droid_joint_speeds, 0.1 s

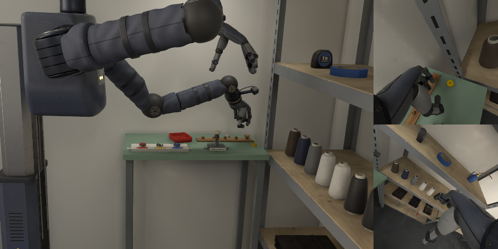R joints 105 17 -80 104 -110 97 -97, 508 14 379, 0 0 -100, 100 0 0, 96, tips 15 -12 123, 21 106 124, 4 106 125, -13 107 122, -28 104 102. L joints 36 21 1 71 -6 -79 49, 656 456 83, 11 -7 -99, -56 -83 0, 21, tips 16 -22 106, 17 -72 108, 6 -44 74, -10 -40 66, -21 -39 60. Torso joints 787. Base. Camera 300 -1188 511, 6 97 -25, 100 -6 4

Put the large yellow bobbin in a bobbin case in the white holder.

[0.01, 0.00, 0.00, 0.02, 0.00, 0.01, 0.02, 0.00, 0.000, 0.000, 0.000, 0.000, 0.000, 0.000, 0.000, 0.000, 0.000, 0.000, 0.000, 0.000, 0.000, 0.000, 0.000, 0.34, -0.11, -0.02, -0.92, -0.19, 0.57, 0.34, 0.79, 0.000, 0.000, 0.000, 0.000, 0.000, 0.000, 0.000, 0.000, 0.000, 0.000, 0.000, 0.000, 0.000, 0.000, 0.000, 0.000, 0.000, 0.000, 0.00]
